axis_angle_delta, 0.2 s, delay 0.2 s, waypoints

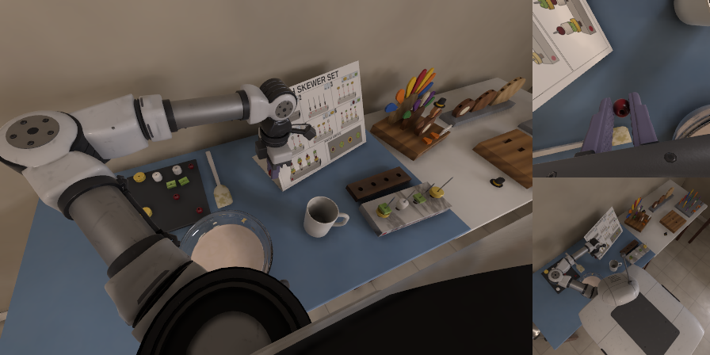R 595 -192 134, 0 1 -100, -100 4 0, 19. Base. Head -22 52. Camera 240 -28 606, 57 -23 -79, -38 -93 0

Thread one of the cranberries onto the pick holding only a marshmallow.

position: -7.2 -9.7 2.2; rotation: -0.37 0.18 -0.91 0.8; gripper: 1.7
base: -0.1 0.0 0.0
